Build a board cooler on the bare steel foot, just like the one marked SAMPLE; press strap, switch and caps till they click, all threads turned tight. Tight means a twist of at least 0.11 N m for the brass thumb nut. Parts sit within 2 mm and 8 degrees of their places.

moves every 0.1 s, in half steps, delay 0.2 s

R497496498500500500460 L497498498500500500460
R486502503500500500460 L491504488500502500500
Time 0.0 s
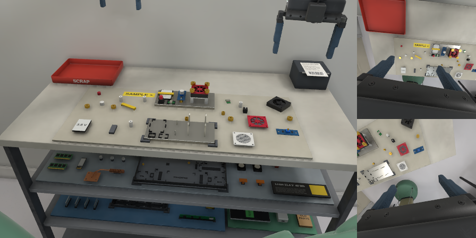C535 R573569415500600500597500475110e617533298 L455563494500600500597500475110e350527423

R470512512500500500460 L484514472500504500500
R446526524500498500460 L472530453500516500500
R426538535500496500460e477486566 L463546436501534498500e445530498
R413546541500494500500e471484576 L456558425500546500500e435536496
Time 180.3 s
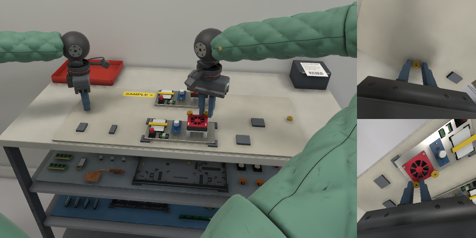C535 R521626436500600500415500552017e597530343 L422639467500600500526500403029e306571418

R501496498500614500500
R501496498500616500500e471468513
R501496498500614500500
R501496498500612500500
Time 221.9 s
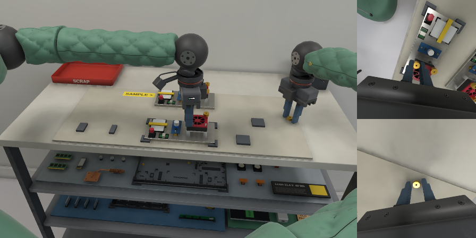C535 R592639448500600500547500411028e617560325 L508626425500600500494500600025e382573438

L498498499500492500500
L498498499500452500500
L498498499500410500500e507496500
L498496499500390500500
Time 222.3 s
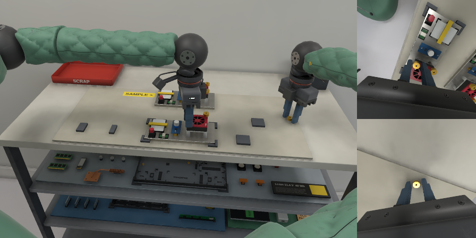C535 R592639448500600500547500411028e617560325 L508626425500600500488500599024e382573438

L498494499502388501500
L498496499502386501500e510494499
L498498499500386500500
L498498499501386498500
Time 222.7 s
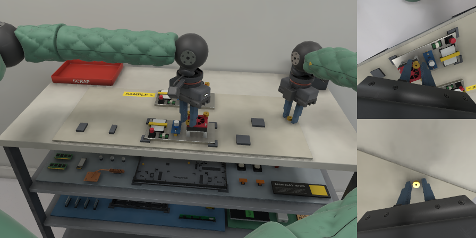C535 R592639448500600500547500411028e617559325 L508626425500600500421500561024e382571438

L497498498500386500500e507496500
L497496498500386500500
L499496497500386500500e510494499
L499496497500386500500
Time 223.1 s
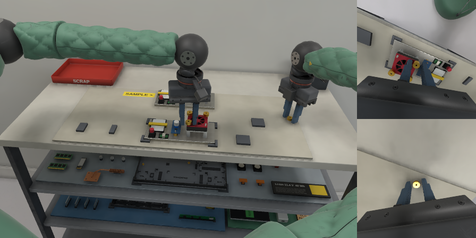C535 R592639448500600500547500411028e617559325 L508626425500600500402500482024e382569437

L498496499500388500500e505490499
L497498498500388500500
L497496498500386500500e508488498
L498496499500388500500
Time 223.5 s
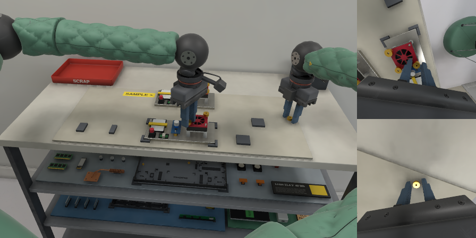C535 R592639448500600500547500411028e617559325 L508626425500600500447500415024e382566437

L498496499500386500500
L498498499500386500500e513492498
L498496499500386500500
L497496498500386500500e508488498
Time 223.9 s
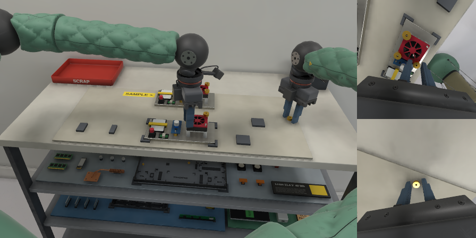C535 R592639448500600500547500411028e617560325 L508626425500600500527500404024e382562437

L497498498500384500500
L498496499501388498500e511490497
L498496499501388498500e509486496
L497496498500386500500
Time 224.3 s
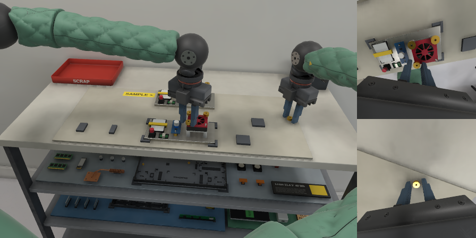C535 R592639448500600500547500411028e617559325 L508626425500600500590500456024e382558436

L497496498500386500500e512482495
L498498499500388500500
L498496499500394500500
L499498497500430500500
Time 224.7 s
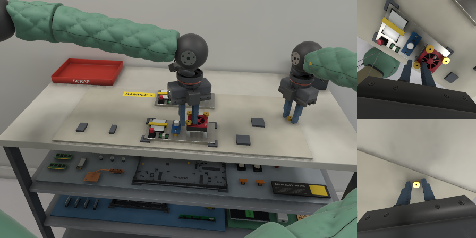C535 R592639448500600500547500411028e617560325 L508626425500600500593500536024e383553435

Le509502501
hold
hold
L497496498501500498483
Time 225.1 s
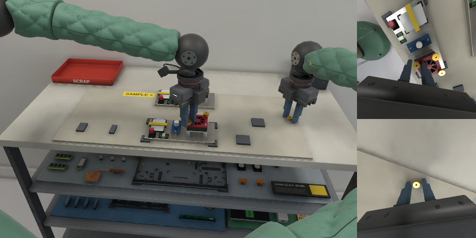C535 R592639448500600500547500411028e617559325 L508626425500600500571500571024e383550434

hold
hold
hold
hold
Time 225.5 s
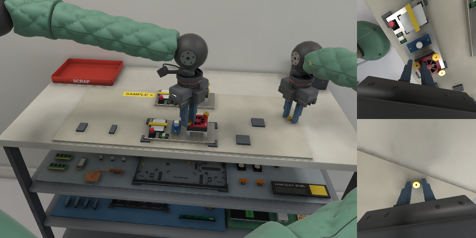C535 R592639448500600500547500411028e617559325 L508626425500600500571500571016e383549434

hold
L498498499500508500500
L498498499500546500500
L498498499500588500500e508530507
L498498499500608500500
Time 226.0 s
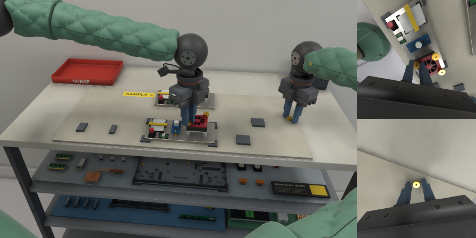C535 R592639448500600500547500411028e617559325 L508626425500600500575500566016e383549434

L498498499500614500500e508534507
L498498499500612500500
L498498499500612500500e508534507
L497498498500614500500
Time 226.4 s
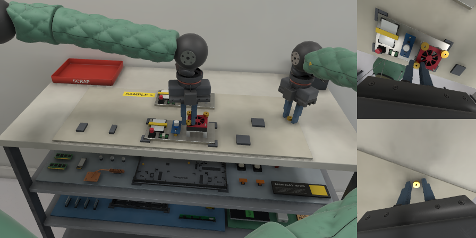C535 R592639448500600500547500411028e617560325 L508626425500600500600500494016e382554435

L497498498500612500500e509528505
L497498498500612500500
L497498498500612500500
L497496498500612500500e510526503
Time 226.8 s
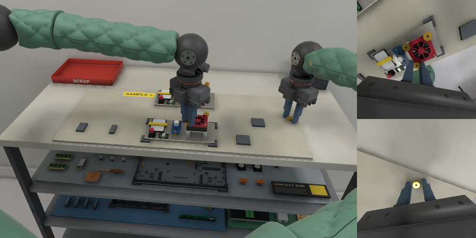C535 R592639448500600500546500411028e617559325 L508626425500600500562500421016e382559436

L497496498500614500500
L497496498500612500500e512522503
L497496498500612500500
L498496499500614500500e512522503
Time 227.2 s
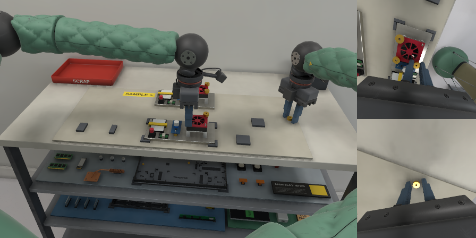C535 R592639448500600500546500411028e617560325 L508626425500600500484500401016e382563437

L497496501500616500500
L497496501500614500500e508522502
L497496501501614498500
L497496501501612498500e511520502
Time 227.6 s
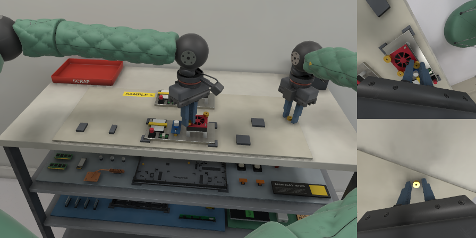C535 R592639448500600500547500411028e617559325 L508626425500600500416499446016e382567437

L497496501501614498500
L497496501501616498500e506516501
L498496499500614500500
L498496499500614500500
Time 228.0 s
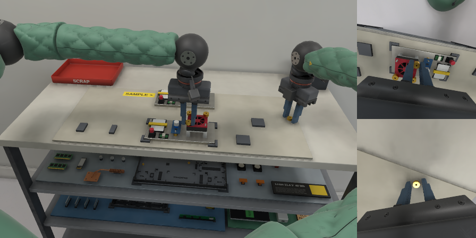C535 R592639448500600500547500411028e617559325 L508626425500600500403500525016e382570438

L498496499501616498500e506518501
L498496499501612498500
L498496499500604500500
L498496499500568500500
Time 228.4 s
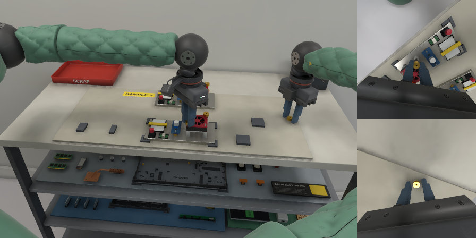C535 R592639448500600500547500411028e617559325 L508626425500600500454500589016e382572438

L498496499500526500500e504504500
hold
hold
L498496499501500498510
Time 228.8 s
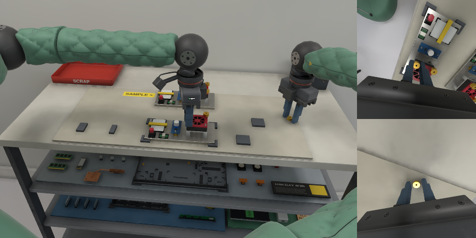C535 R592639448500600500547500411028e617559325 L508626425500600500493500600016e382573438

L498496499501500498508
hold
hold
L498498499500492500500
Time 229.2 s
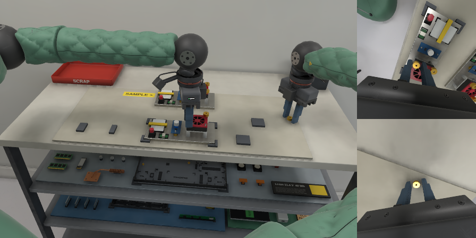C535 R592639448500600500547500411028e617559325 L508626425500600500493500600024e382573438

L498498499500454500500
L497498498500412500500e507498500
L497496498500390500500
L498494499500386500500
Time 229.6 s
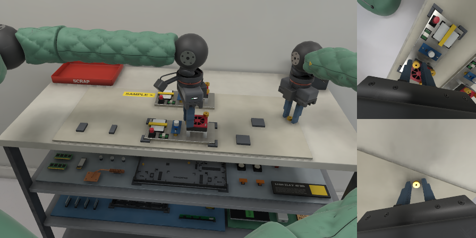C535 R592639448500600500547500411028e617559325 L508626425500600500471500596024e382573438

L499496497500386500500e507498500
L498498499500388500500
L498496499500388500500e510494499
L497498498500386500500
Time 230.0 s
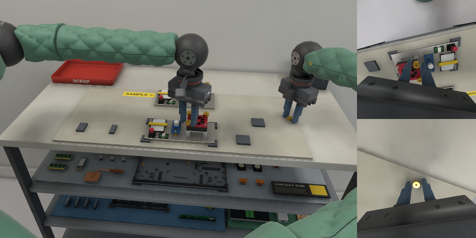C535 R592639448500600500547500411028e617559325 L508625425500600500410500543024e382571438

L497496498500386500500e510494499
L497496498500386500500
L498496499500386500500e510494499
L498498499500388500500
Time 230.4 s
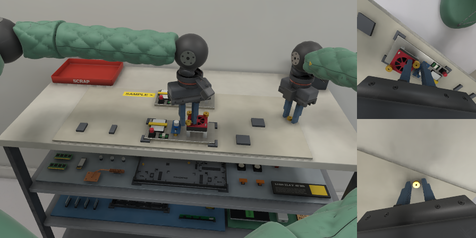C535 R592639448500600500547500411028e617559325 L508626425500600500408500462024e382568437

L498496499500384500500e508488498
L499498497500388500500
L499496497500388500500
L497496498500386500500e510494499
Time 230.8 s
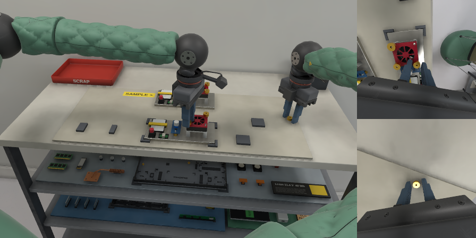C535 R592639448500600500547500411028e617560325 L508626425500600500466500406024e382565437

L496496500500386500500
L498498499500388500500e508488498
L498498499500388500500
L498496499500386500500e511488497
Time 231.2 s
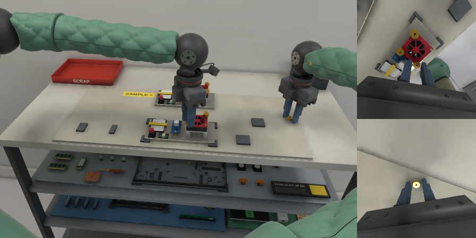C535 R592639448500600500547500411028e617559325 L508626425500600500547500412024e382561437

L497496498500388500500
L497496498500386500500e511488497
L498496499500388500500
L498496499501386498500e512482495
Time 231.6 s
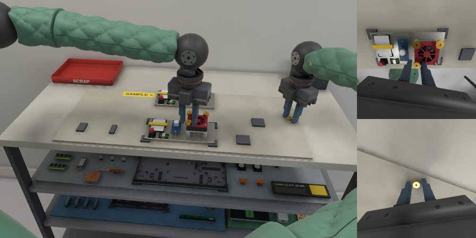C535 R592639448500600500547500411028e617559325 L508626425500600500597500475024e382557436

L499498497501388498500
L497496498500394500500e512484495
L497496498500432500500
L498496499500476500500
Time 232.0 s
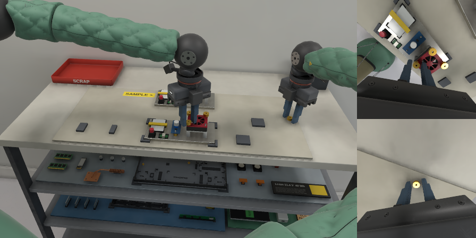C535 R592639448500600500547500411028e617559325 L508626425500600500583500555024e383552435

hold
hold
L497498498500502500483
hold
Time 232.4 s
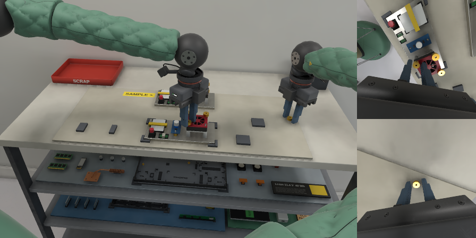C535 R592639448500600500547500411028e617559325 L508626425500600500571500571024e383550434

hold
L498496499
L498496499500506500500
L498496499501546498500
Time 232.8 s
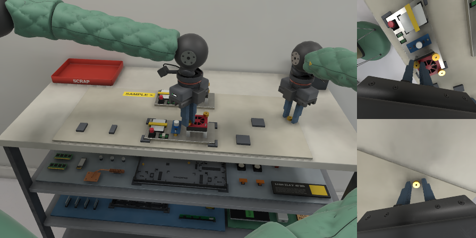C535 R592639448500600500547500411028e617559325 L508626425500600500571500570016e383550434

L498496499501588498500e508530507
L498496499500610500500
L498496499500614500500e508532507
L498496499500614500500
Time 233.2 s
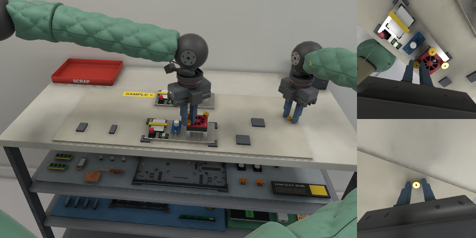C535 R592639448500600500546500411028e617559325 L508626425500600500594500535016e383552435

L498496499500614500500e508536507
L497496498500612500500e506530506
L497496498500612500500
L497496498500612500500e504528505
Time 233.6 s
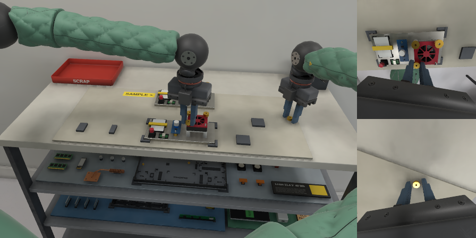C535 R592639448500600500547500411028e617559325 L508626425500600500588500453016e382557436

L497496498500616500500
L497496498500616500500e510526503
L497496498500616500500
L497496498500612500500e510524503
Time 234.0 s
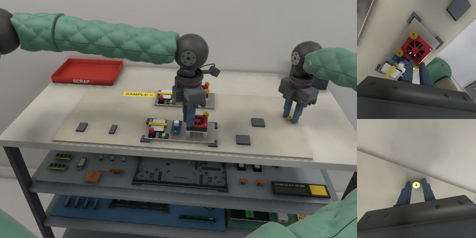C535 R592639448500600500546500411028e617559325 L508626425500600500525500403016e382562437

L497496498500614500500
L497496498500612500500e508520502
L497496501500612500500
L497496501500612500500
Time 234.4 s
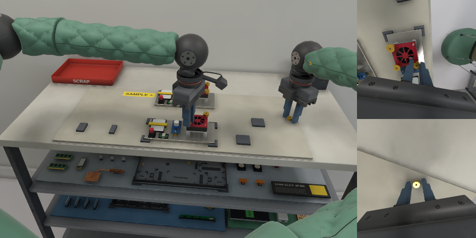C535 R592639448500600500547500411028e617559325 L508626425500600500445500417016e382565437

L497496501500612500500e511520502
L497496501500614500500
L497496501500614500500e511520502
L497496501500614500500
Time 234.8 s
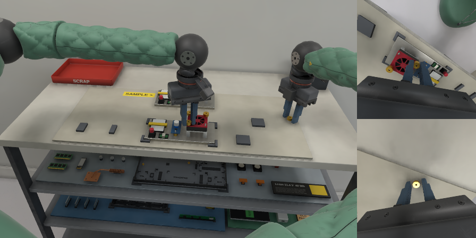C535 R592639448500600500547500411028e617560325 L508626425500600500401500485016e382569437

L497496501501612498500e509512501
L498496499501612498500
L498496499501612498500
L498496499501614498500e506518501
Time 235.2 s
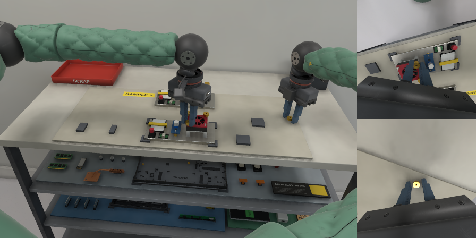C535 R592639448500600500547500411028e617559325 L508626425500600500422500563016e382571438

L498496499501606498500
L498496499500568500500
L498496499500526500500
hold
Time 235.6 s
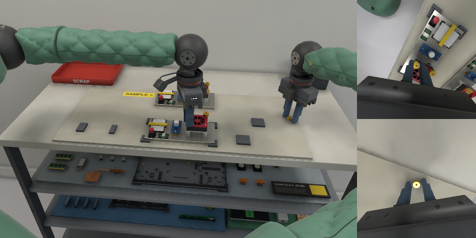C535 R592639448500600500547500411028e617559325 L508626425500600500488500599016e382573438

hold
L498496499500500500510
L498496499500500500508
hold
hold
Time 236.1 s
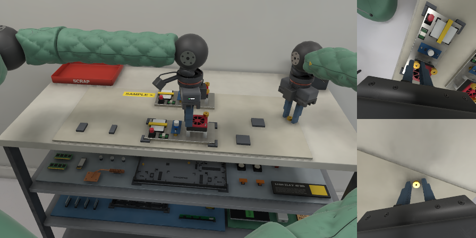C535 R592639448500600500547500411028e617560325 L508626425500600500494500600016e382574438

L498496499501492498500
L498496499501456498500
L497496498500416500500e507498500
L498498496500396500500
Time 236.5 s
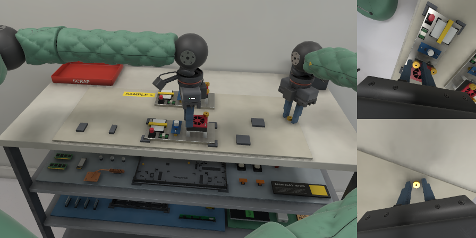C535 R592639448500600500547500411028e617560325 L508625425500600500488500599024e382574438

L499498497500392500500e510492499
L498498499500392500500
L497494501500390500500
L497496498500392500500e507498500
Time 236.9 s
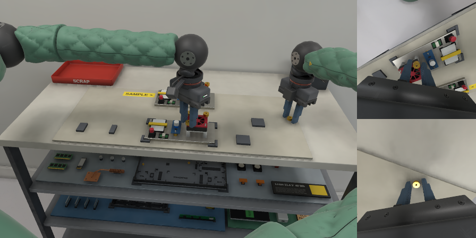C535 R592639448500600500547500411028e617559325 L508626425500600500424500565024e382572438

L497496498500392500500
L499496497500392500500e510494499
L498498499500392500500
L498496499500392500500e510494499
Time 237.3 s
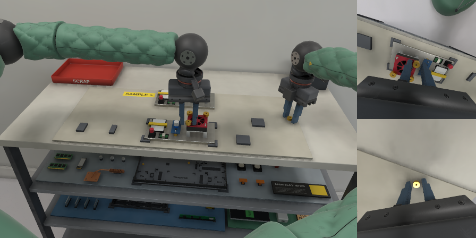C535 R592639448500600500547500411028e617559325 L508626425500600500400500491024e382569438

L497496498500394500500
L497496498500392500500e510494499
L498498499500392500500
L498496499500394500500e513492498
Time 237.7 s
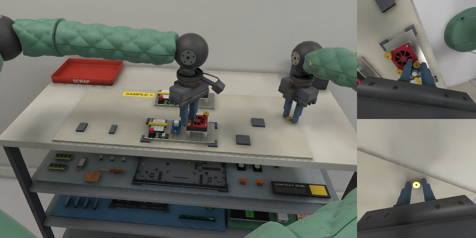C535 R592639448500600500547500411028e617559325 L508625425500600500436500423024e382566437

L498498499500394500500
L497496498500394500500e505492499
L497498498500392500500
L498496499500394500500e508490498
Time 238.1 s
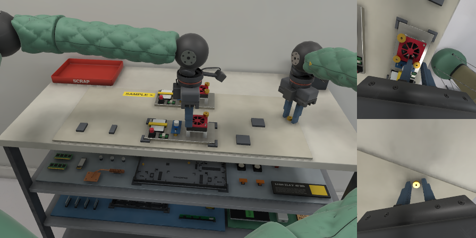C535 R592639448500600500547500411028e617559325 L508626425500600500510500401024e382563437

L498496499500394500500
L498496499500392500500e508488498
L498498496500392500500
L498496499501394498500
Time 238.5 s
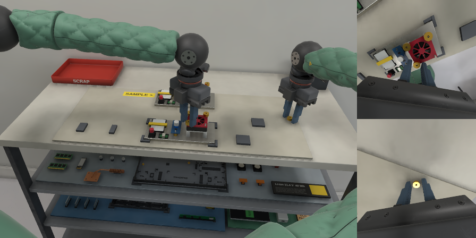C535 R592639448500600500547500411028e617560325 L508626425499600500577500437024e382560436

L498496499501394498500e507486497
L498496499500392500500
L499496497500398500500
L497498498500438500500
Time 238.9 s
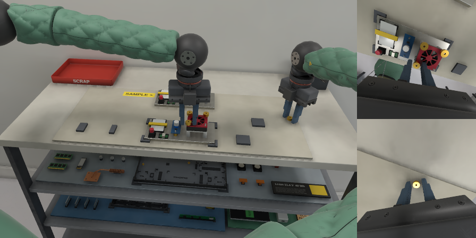C535 R592639448500600500547500411028e617559325 L508626425500600500599500511024e382555435

L496496500500476500500
hold
hold
L499498497500502500483
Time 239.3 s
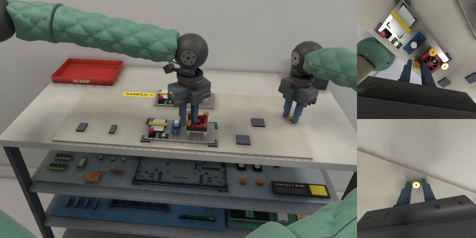C535 R592639448500600500547500411028e617559325 L508625425500600500588500547024e382553435

hold
hold
hold
L498498499501506498500
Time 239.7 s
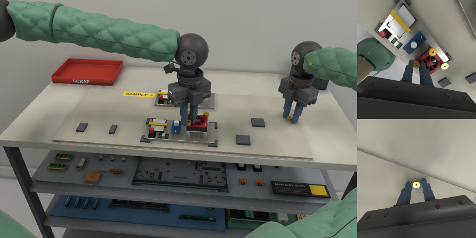C535 R592639448500600500547500411028e617559325 L508626425500600500588500547017e383553435

L498498499501544498500e508514502
L498498499500584500500
L498496499500604500500
L498496499500608500500e508534507
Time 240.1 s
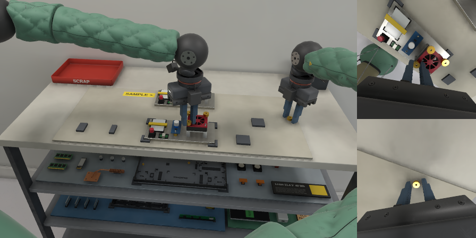C535 R592639448500600500547500411028e617560325 L508626425500600500596500527017e382553435

L498496499500608500500e509526505
L498496499500608500500
L498496499500608500500e509530505
L498496499500608500500
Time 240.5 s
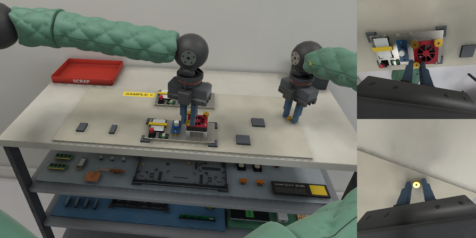C535 R592639448500600500547500411028e617559325 L508626425500600500587500451017e382558436

L498496499500608500500e510524503
L498496499500608500500
L498496499500610500500e510526503
L498496499500608500500
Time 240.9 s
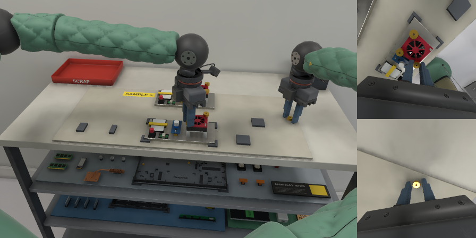C535 R592639448500600500547500411028e617559325 L508626425500600500526500403017e382562437

L498496499498610499500e508520502
L498496499498608499500
L498496499500608500500
L498496499500610500500e508522502
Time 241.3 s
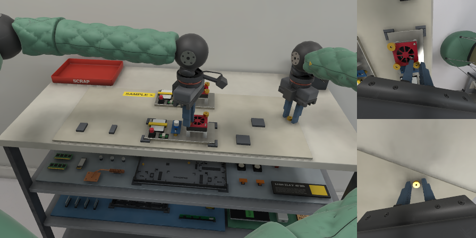C535 R592639448500600500547500411028e617559325 L508626425500600500450500414017e382565437

L498496499500608500500
L498496499500608500500e511518502
L498496499500610500500
L498496499501608498500e506518501
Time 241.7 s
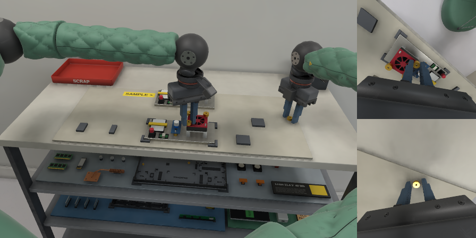C535 R592639448500600500547500411028e617560325 L508626425500600500403500475017e382568437

L497498498501610498500
L497498498500608500500e506518501
L497496498500608500500
L497498498500612500500e506516501
